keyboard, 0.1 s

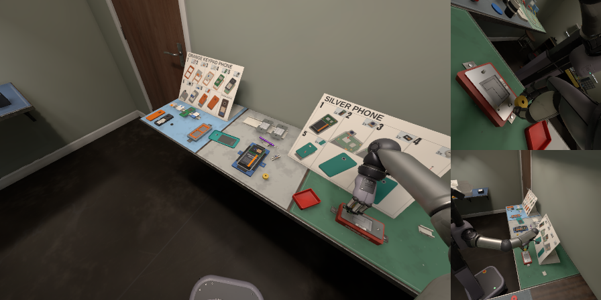R 421 520 225, -1 100 -3, -51 -3 -86, 18, tips 13 24 104, 17 55 105, 4 54 105, -10 49 102. Base. Camera 587, 0 73 68, 100 0 0

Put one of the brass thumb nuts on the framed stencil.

> d1 f2 x15
